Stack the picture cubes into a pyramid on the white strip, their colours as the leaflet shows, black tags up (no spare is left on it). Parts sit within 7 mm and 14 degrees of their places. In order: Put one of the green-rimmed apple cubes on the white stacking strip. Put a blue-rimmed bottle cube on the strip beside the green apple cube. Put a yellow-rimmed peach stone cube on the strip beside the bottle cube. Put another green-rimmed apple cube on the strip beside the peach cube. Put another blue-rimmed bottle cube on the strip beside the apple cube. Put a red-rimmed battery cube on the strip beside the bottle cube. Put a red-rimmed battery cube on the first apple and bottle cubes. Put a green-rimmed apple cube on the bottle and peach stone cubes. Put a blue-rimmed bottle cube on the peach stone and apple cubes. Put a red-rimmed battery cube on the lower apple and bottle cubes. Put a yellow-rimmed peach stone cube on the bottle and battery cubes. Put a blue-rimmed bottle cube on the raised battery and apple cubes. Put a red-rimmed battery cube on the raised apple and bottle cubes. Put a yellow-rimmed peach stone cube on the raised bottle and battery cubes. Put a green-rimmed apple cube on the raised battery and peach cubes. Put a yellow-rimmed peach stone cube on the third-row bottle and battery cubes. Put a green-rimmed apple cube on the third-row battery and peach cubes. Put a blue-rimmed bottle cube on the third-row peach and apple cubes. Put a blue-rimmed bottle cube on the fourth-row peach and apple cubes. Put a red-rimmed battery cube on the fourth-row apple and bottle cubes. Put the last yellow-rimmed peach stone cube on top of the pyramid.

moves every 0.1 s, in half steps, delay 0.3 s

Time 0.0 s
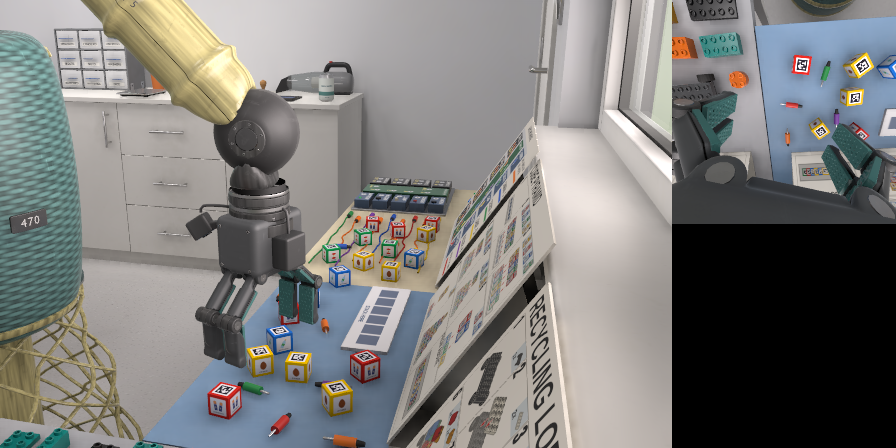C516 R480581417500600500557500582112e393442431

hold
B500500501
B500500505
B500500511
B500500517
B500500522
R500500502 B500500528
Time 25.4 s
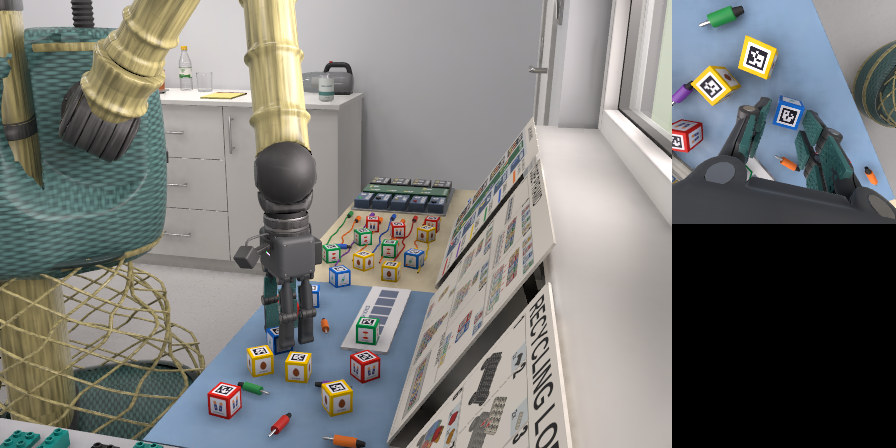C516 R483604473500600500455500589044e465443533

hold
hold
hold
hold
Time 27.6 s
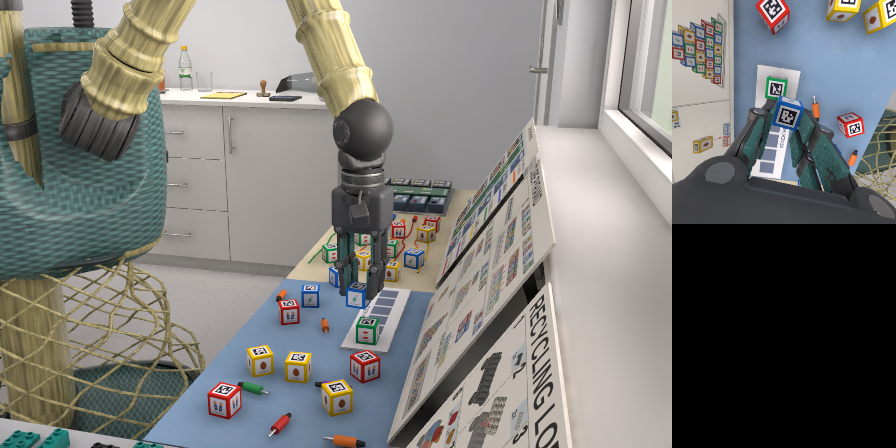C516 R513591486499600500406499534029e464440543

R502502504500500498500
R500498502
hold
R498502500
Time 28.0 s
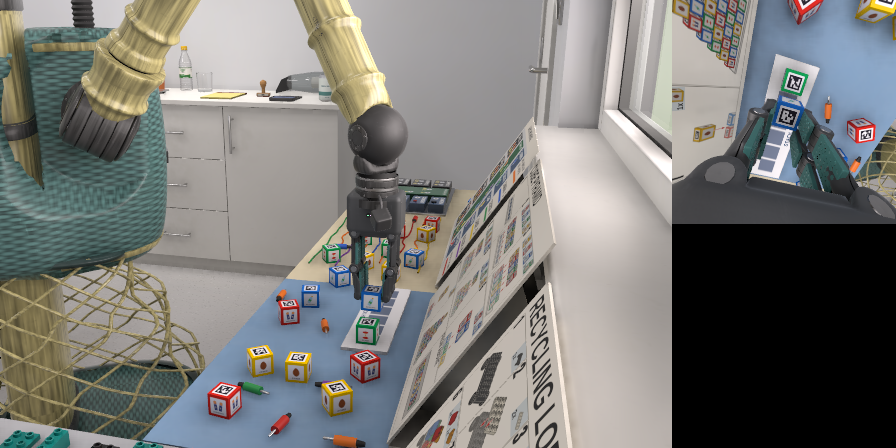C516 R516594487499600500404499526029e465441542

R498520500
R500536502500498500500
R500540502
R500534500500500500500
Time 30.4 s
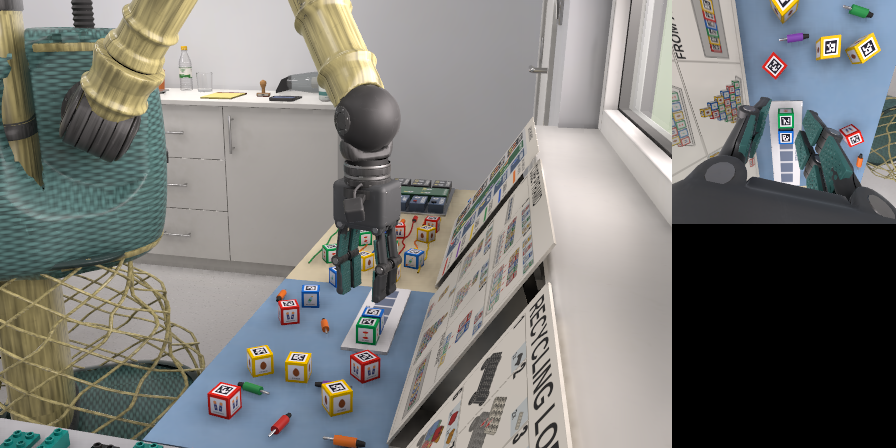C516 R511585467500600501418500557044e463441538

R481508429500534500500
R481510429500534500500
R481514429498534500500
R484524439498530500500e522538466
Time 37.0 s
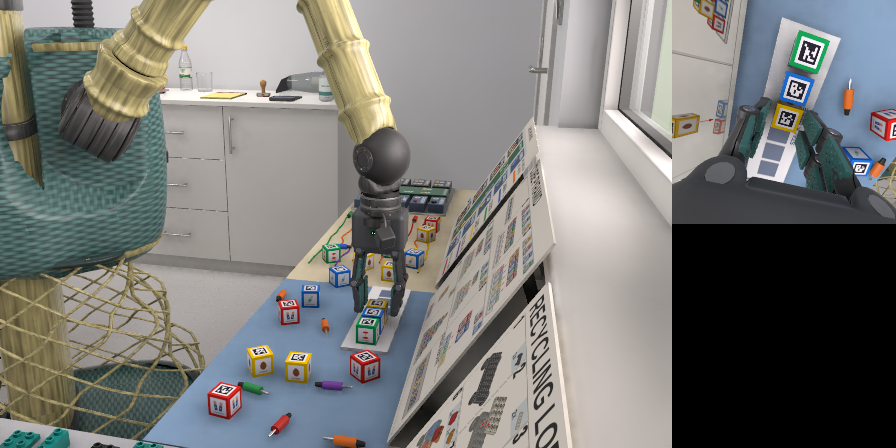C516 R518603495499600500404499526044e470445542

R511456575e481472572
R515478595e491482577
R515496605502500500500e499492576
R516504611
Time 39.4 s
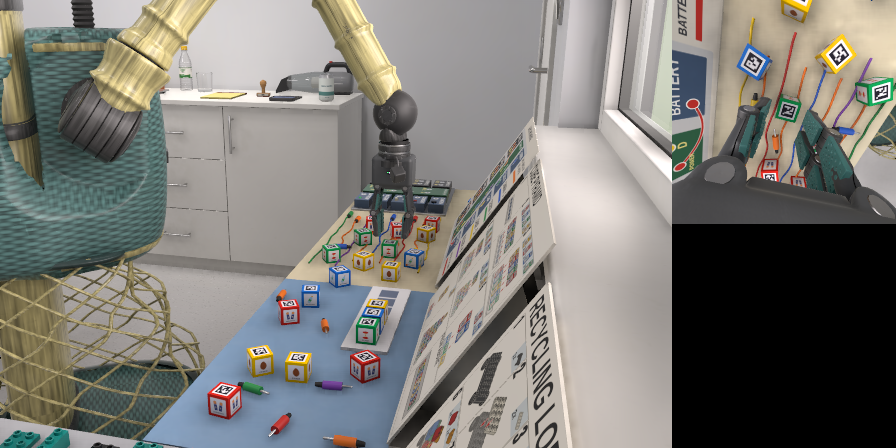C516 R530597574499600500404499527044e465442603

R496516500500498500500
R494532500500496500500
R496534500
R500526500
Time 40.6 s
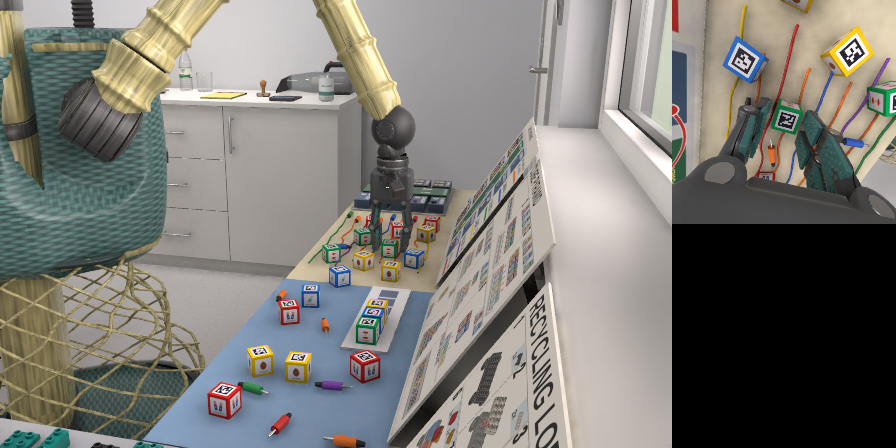C516 R529604574500600500403500526043e470445599

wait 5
R500498502
hold
hold
hold
R498482498
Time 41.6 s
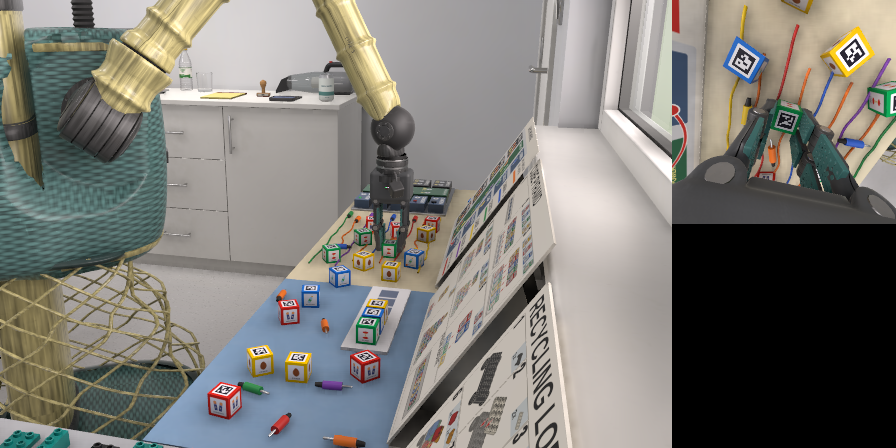C516 R529604574500600501403500526029e470445599

R497466490
R493454462e475478494
R491454430e478476475
R490468411e490480449
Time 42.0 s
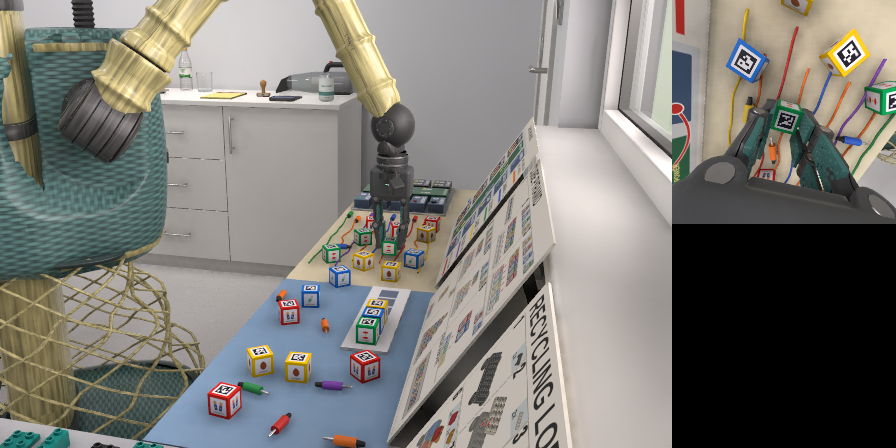C516 R529601573500600500403500525029e467443599

R487482397498500502500e501486432
R484490391e505492427
R484492389e505494429
R484492391e503496432
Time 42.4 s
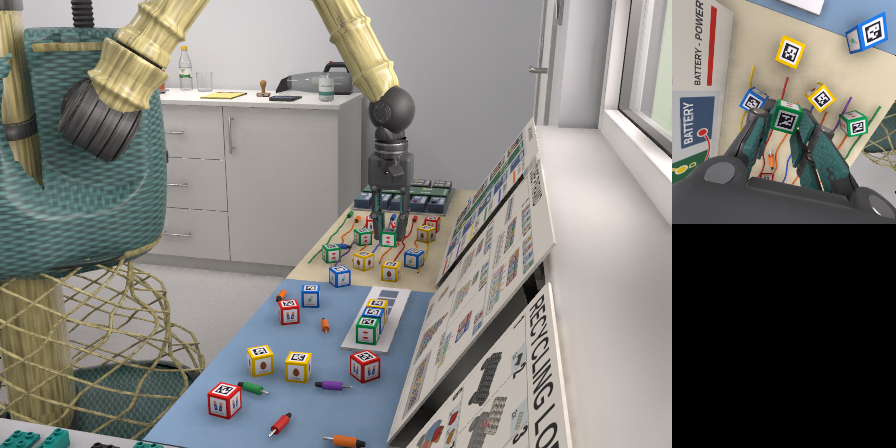C516 R527593555500600501403500526029e465438589

R484492391e503498432
R484494391e501500432
R486492393e499502432
R487494397e499504436
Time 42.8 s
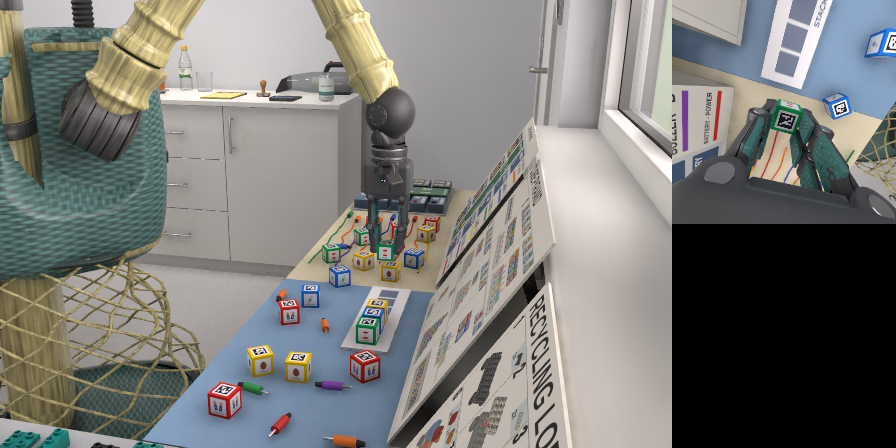C516 R523592530500600501403499525029e465437572

R487498407e502508442
R490510437e507510457
R494518470
R499512490
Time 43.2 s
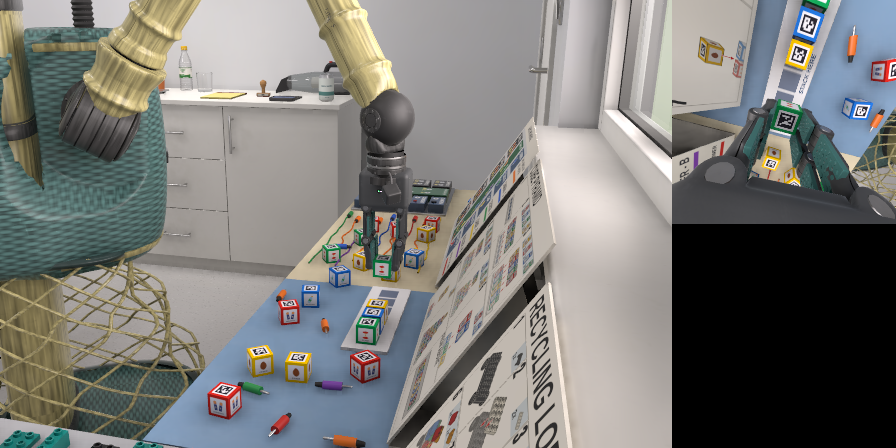C516 R521591510500600501403500525029e465438560

hold
hold
R500520502
R502540502
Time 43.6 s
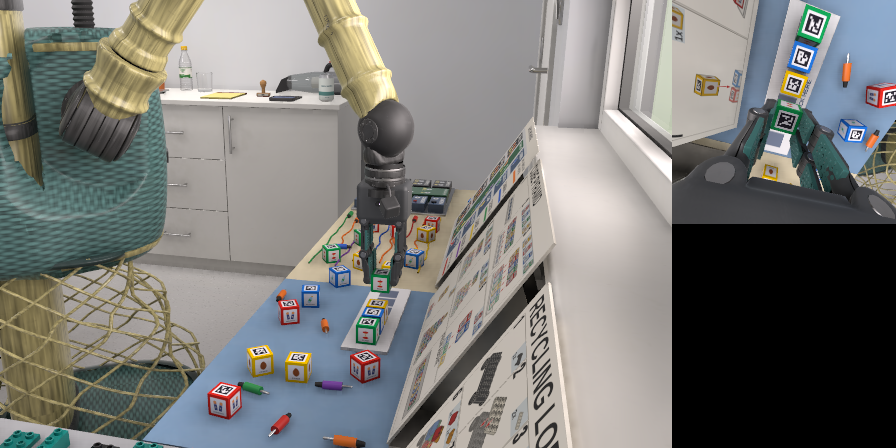C516 R520594503499600500403499525029e466440553

R502544502
R500534502
R498520502
R500512500500502500515
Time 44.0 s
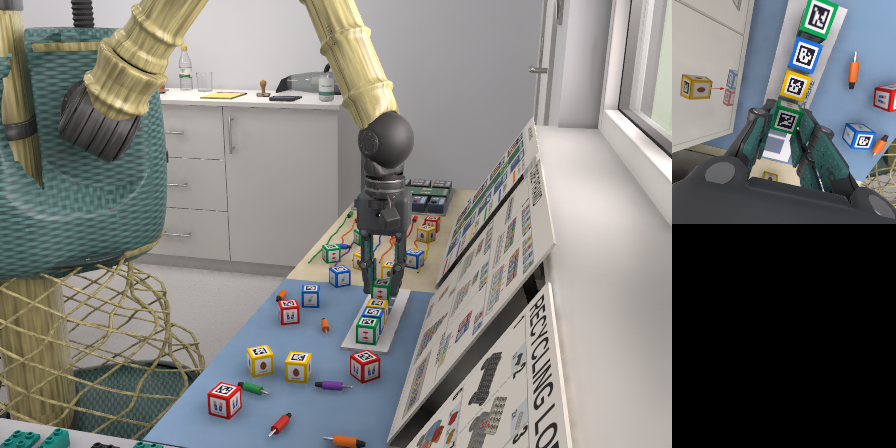C516 R520599503499600500403499526029e469442551

hold
R500504500500500500500
hold
hold
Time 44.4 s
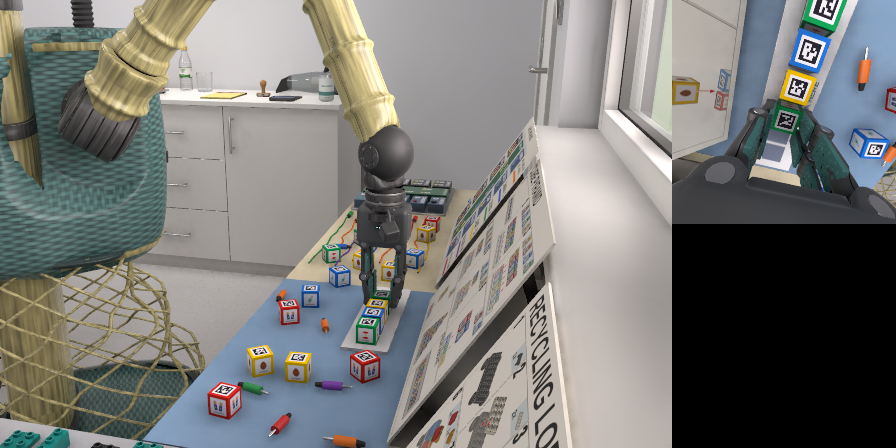C516 R520604503499600500404499526042e472445548

R498498500
hold
hold
hold
R500482502e493492513
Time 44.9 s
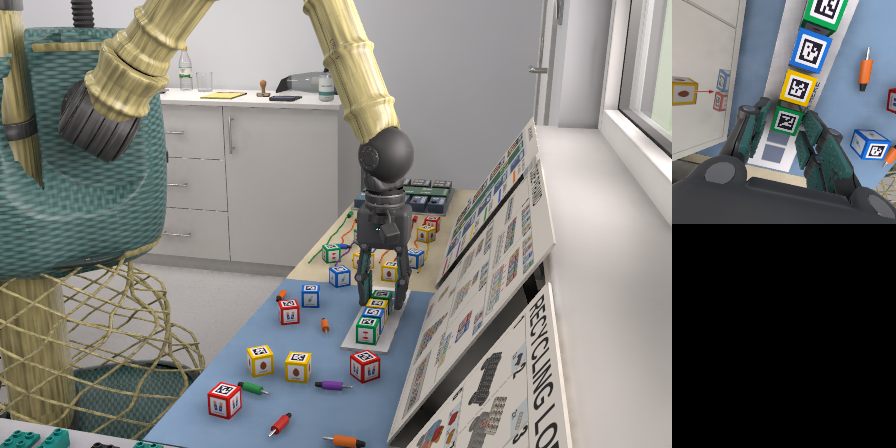C516 R520604503499600500403499526044e472445548

R500462502e484480525
R503436512500502500500e471468540
R508422526500504500500e464462553
R517434545500506500500e475472566
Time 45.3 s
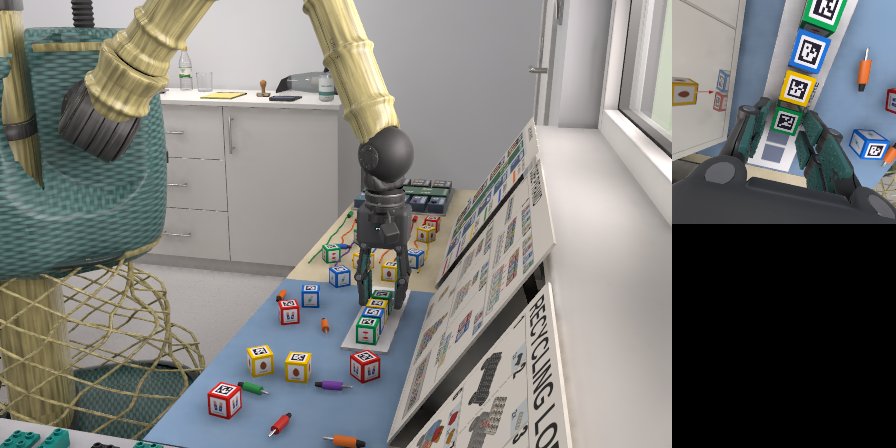C516 R520602503499600500403499526044e470443550

R525456564500510500500
R532486584500514500500
R535506596500514500500
R537516600500514500500e522518581
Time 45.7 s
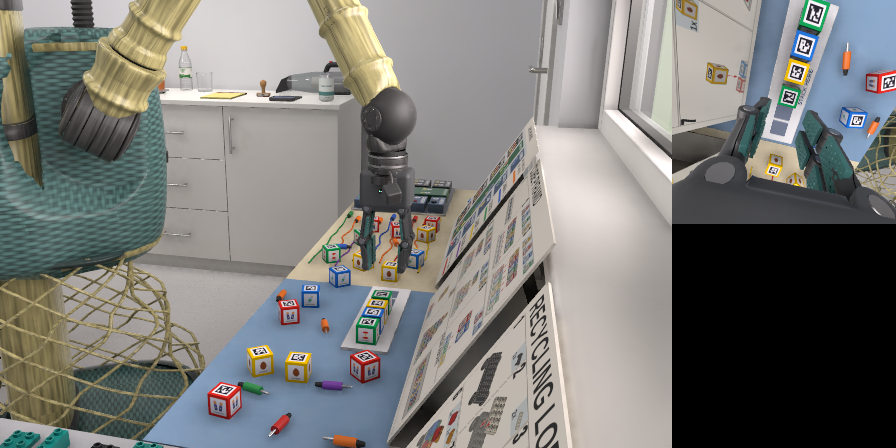C516 R522588509500600500404500529044e465437560

R537518602502516500500e522522583
R539520603502516500500
R537520602500516500500
R535520598500514500500
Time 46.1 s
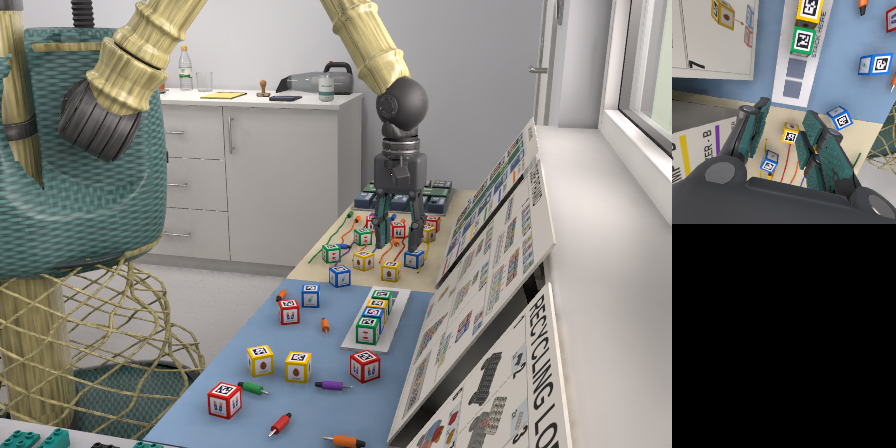C516 R530588531500600500408500540044e468440582

R532522588502512498500e510526563
R522526559502510498500e513524539
R510526529e515516511
R503516508
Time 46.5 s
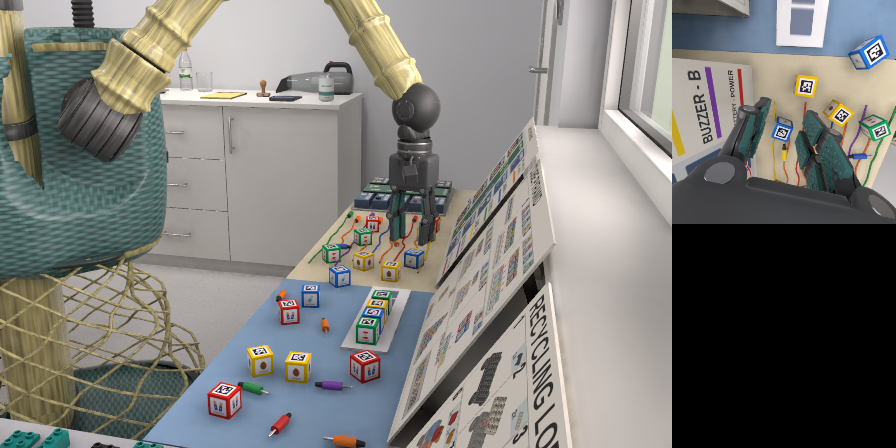C516 R538592551499600499413500550044e471445595

hold
hold
hold
hold
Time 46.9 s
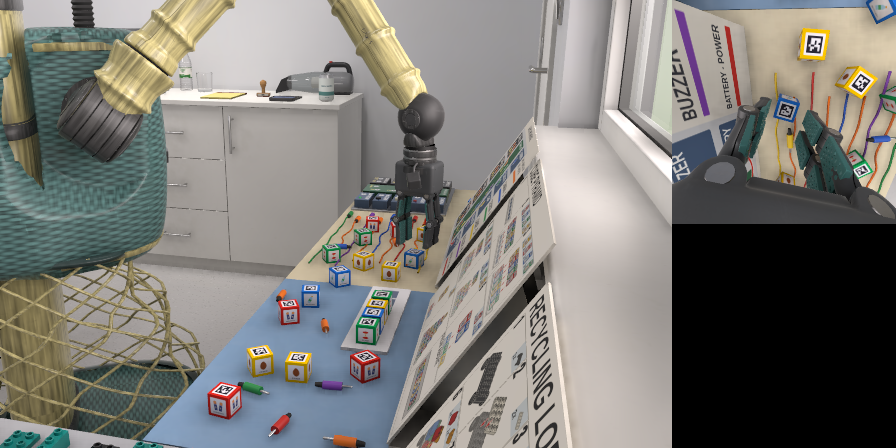C516 R541597559500600500416500554044e474449601

hold
R498516498
R498532498
R500534498
R500526498
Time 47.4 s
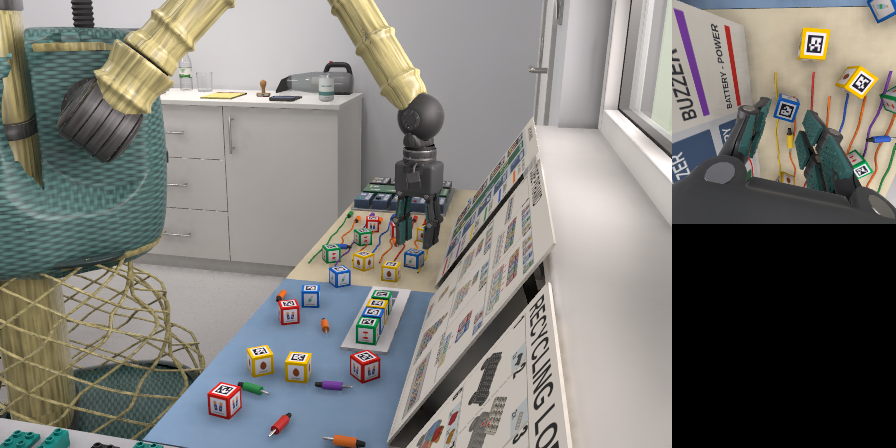C516 R541597559500600500415500553044e473449601

hold
R500502500
hold
R500500502500500500477
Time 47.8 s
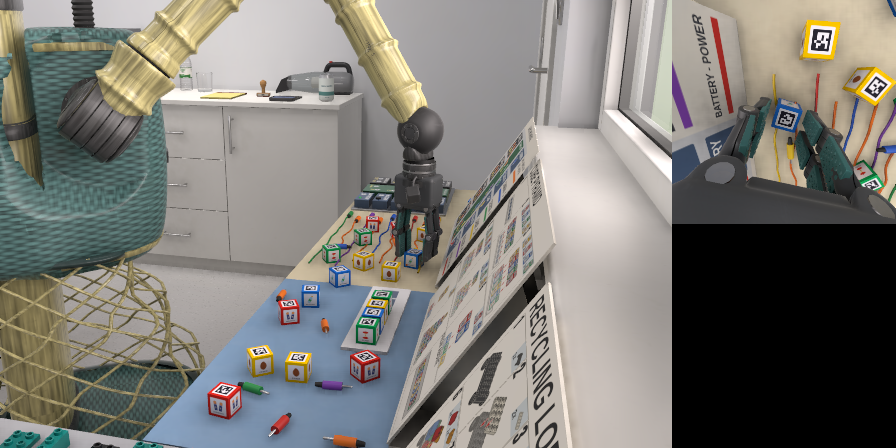C516 R541604559500600500415500553044e477452598

hold
hold
R498498500
hold
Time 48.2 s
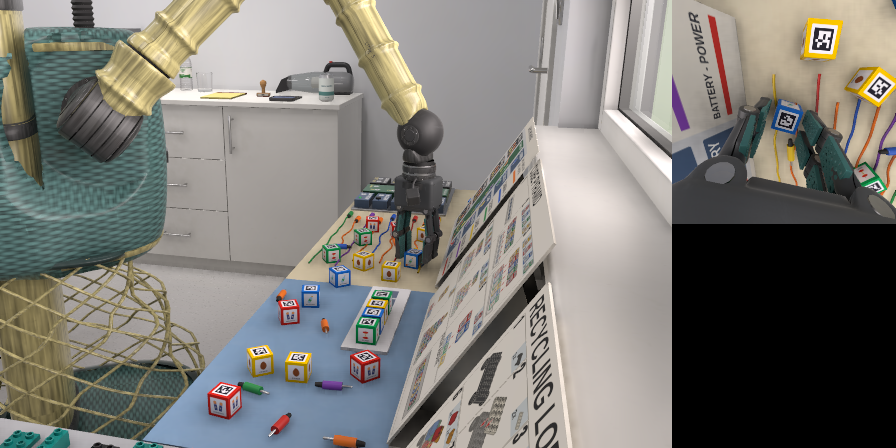C516 R541604559500600500415500553038e478452598

hold
R500500500500500500490
hold
hold
hold
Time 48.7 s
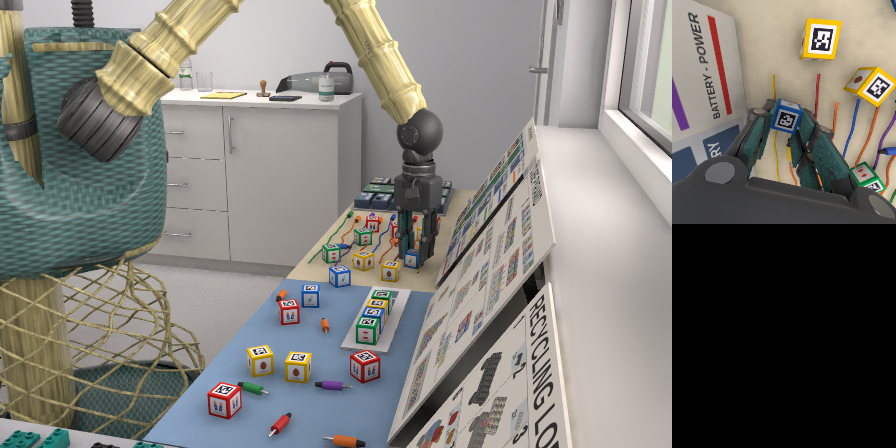C516 R540604559500600500415500553029e478452598

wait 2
R500486498
R497470492e484488507
R488456473500496500500e475476494
R479452451500490500500e472468472
R471462430500486502500
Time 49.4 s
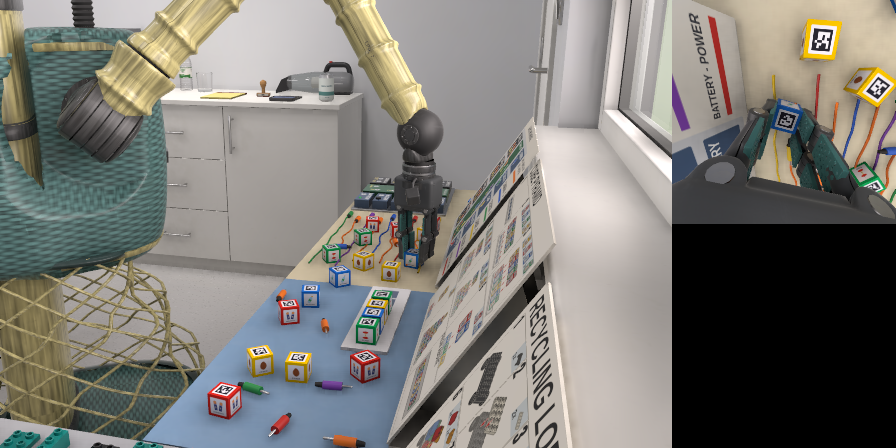C516 R541602558500600500415500553029e476450598

R468476416500484502500
R466486412500484500500
R463490408498484500500e489482427
R463490408498484500500e489486433
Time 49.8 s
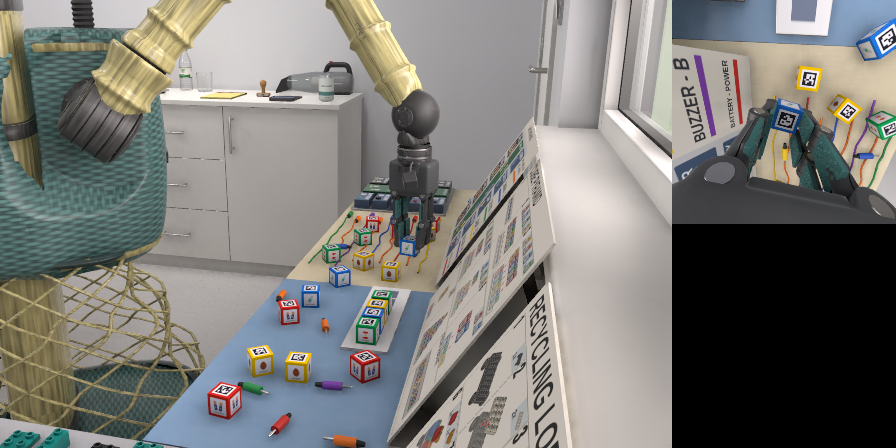C516 R536594548500600500412500548029e472445592

R466490410498484500500e487488429
R466494414498484500500e487490431
R471500426498486500500e490494441
R481510453498490502500e499502460
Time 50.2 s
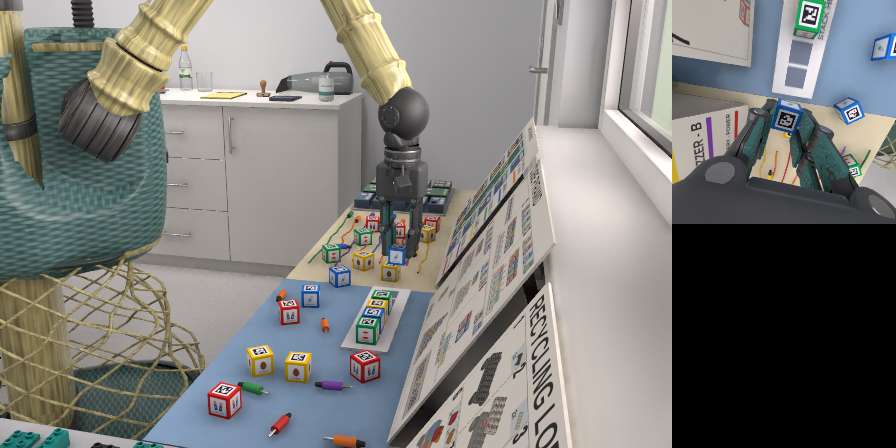C516 R529591528500600501407500536029e469440574

R490516479e507508479
R498512494e508506493
Re502502500
hold
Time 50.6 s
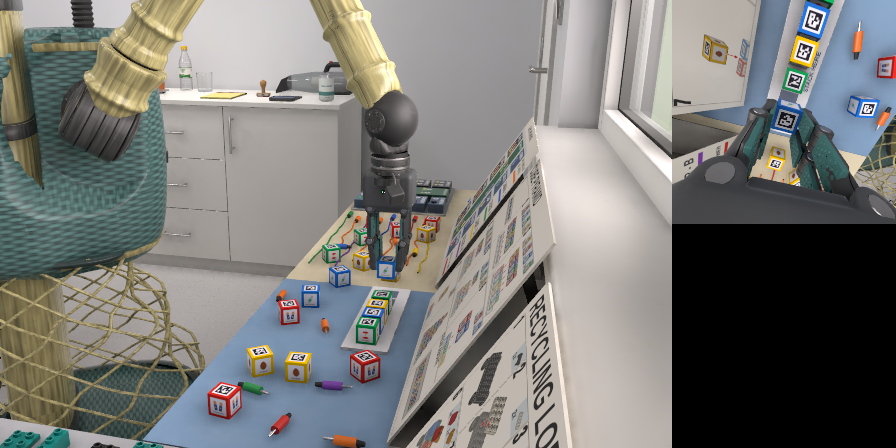C516 R522593512499600500403499526029e467439559

hold
R500518502e512508493
R498538504e521518486
R500542504e523520484
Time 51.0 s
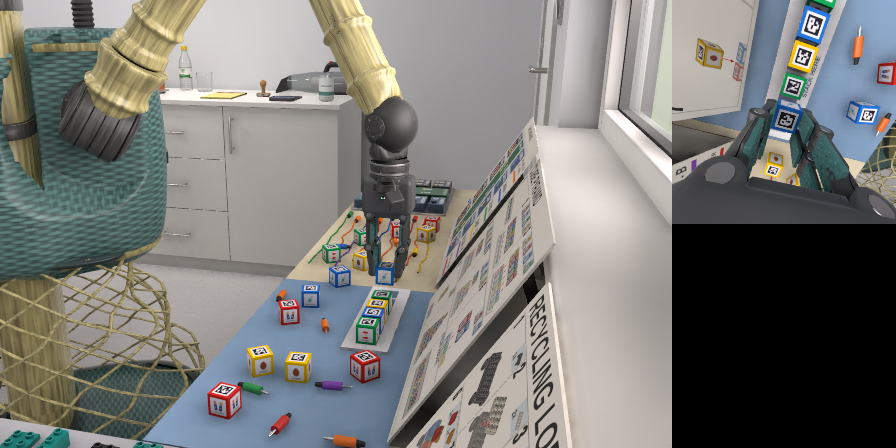C516 R522594512499600500403499526029e467440559

R500532502e517516485
R498520502e511510489
R498512502500500498515e508506493
Re504502498
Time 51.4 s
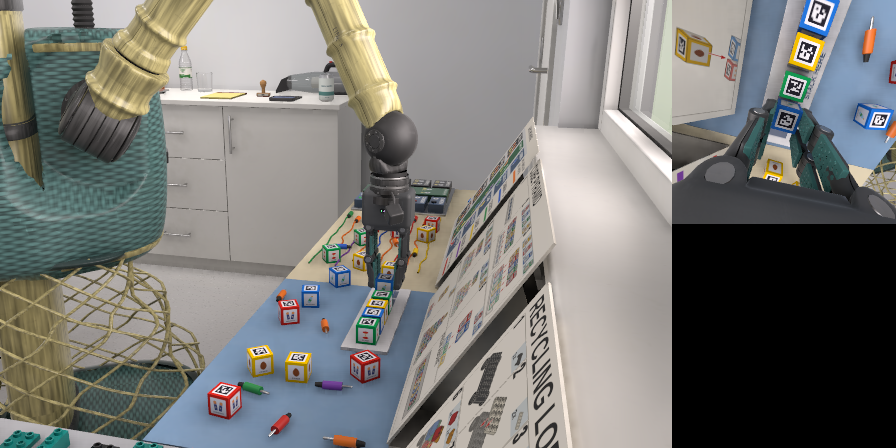C516 R522601512499600500403499526029e472444556

hold
hold
R498500500
hold
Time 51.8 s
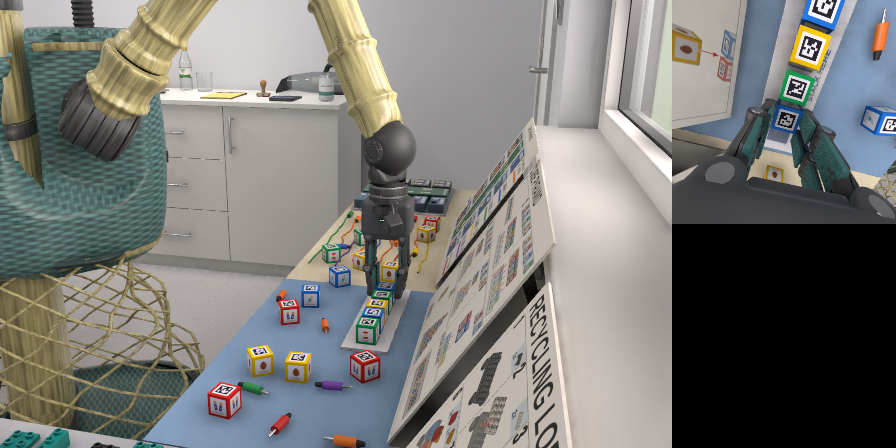C516 R522603512500600500403500526044e473444555

hold
R500498500
hold
R500496500
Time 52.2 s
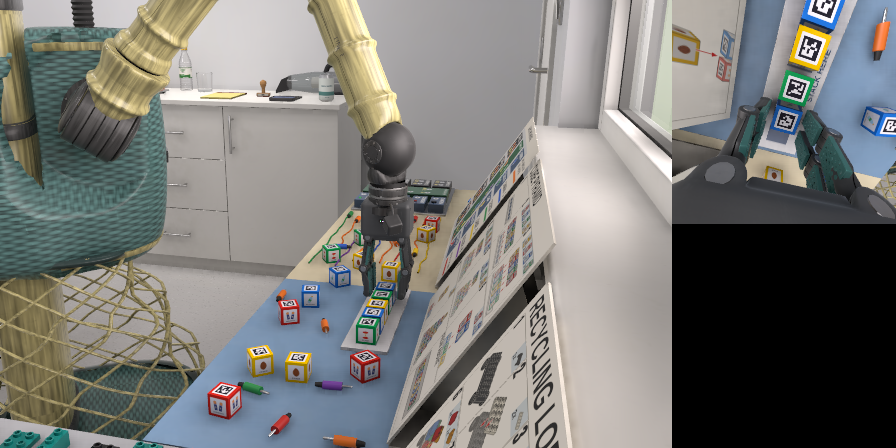C516 R522603512500600500403500526044e473444555

R500484500
R500464502
R499438512500498500500
R500422524e455462549
R499430544500498500500e460468563
R501450564
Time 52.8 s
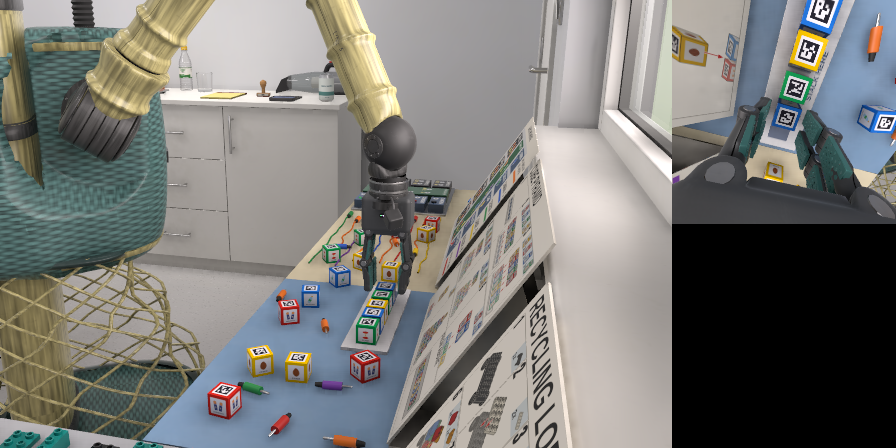C516 R522600512500600500403500526044e471442557

R502476582500496502500
R503496596e486492563
R501506604502496500500e491498565
R502510608502494500500
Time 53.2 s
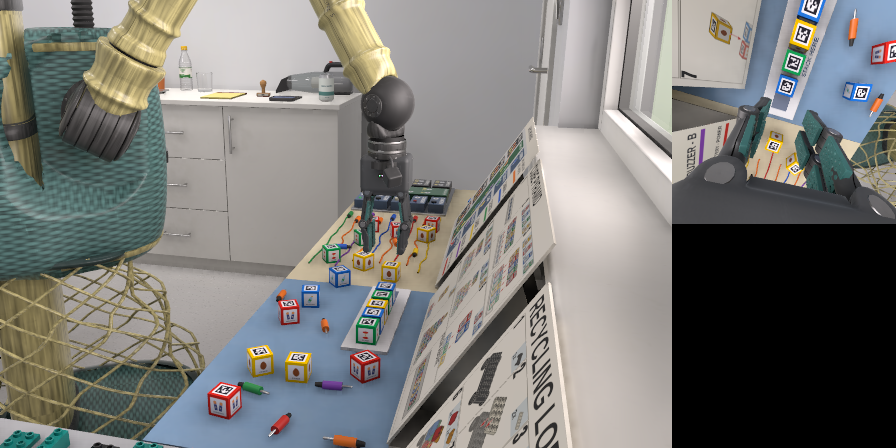C516 R522585522500600500403500524044e462435569

R501510606500494500500
R502512608500494500500
R501512606502494500500e490506561
R502512608502494500500e489508565
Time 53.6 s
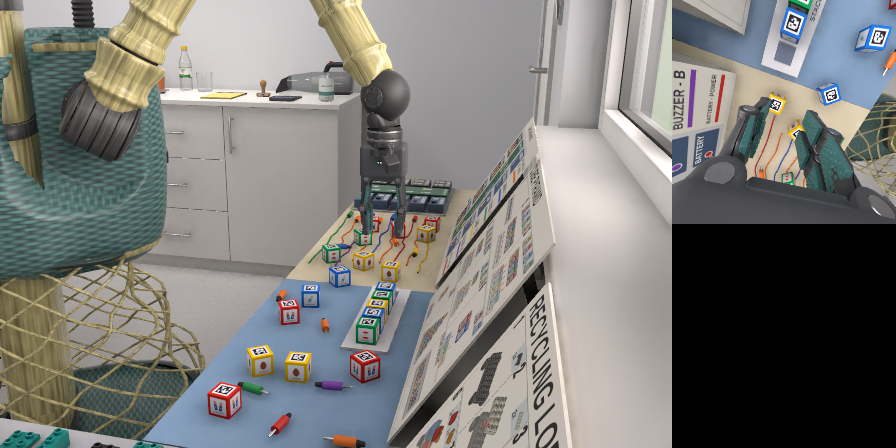C516 R522586544500600500402500521044e459434584

R502512608502496500500e486508563
R500510608502496500500e486510561
R501510606502494500500e486510559
R501510604e486512557
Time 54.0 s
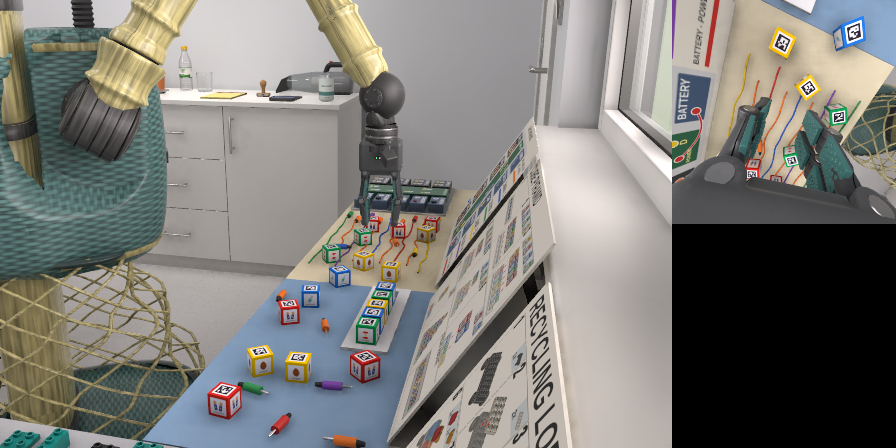C516 R523588567500600499401500516044e456435599

R502512608502496500500e484514553
R501512606502494500500e488508531
R501512600502494500500e499504508
R502514590502496500500e504504506
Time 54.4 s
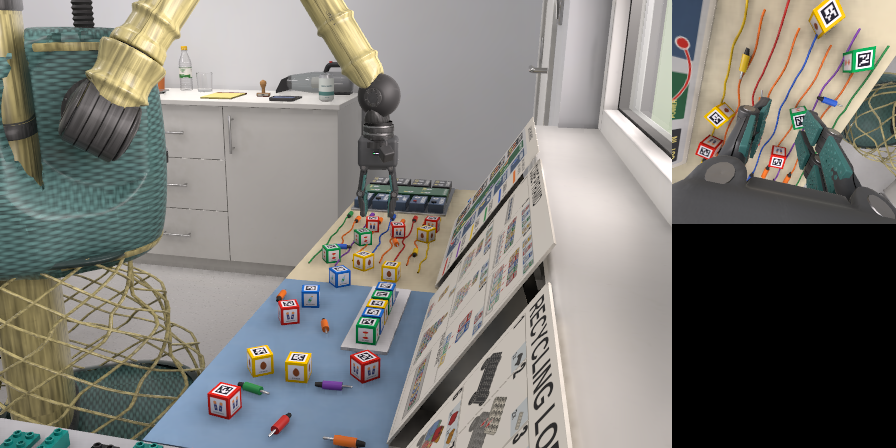C516 R523591594500600499401500513044e452439617

R502520560e511510507
R500524530
R501516508
hold
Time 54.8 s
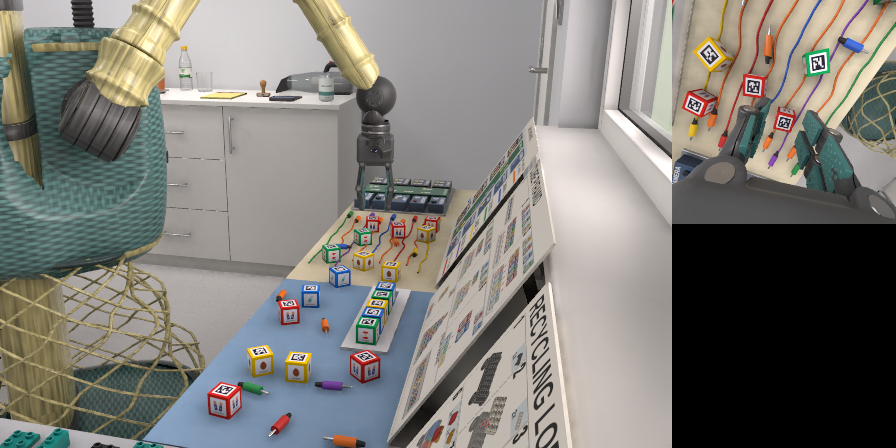C516 R523594615500600499400500509044e452441622

hold
hold
hold
hold
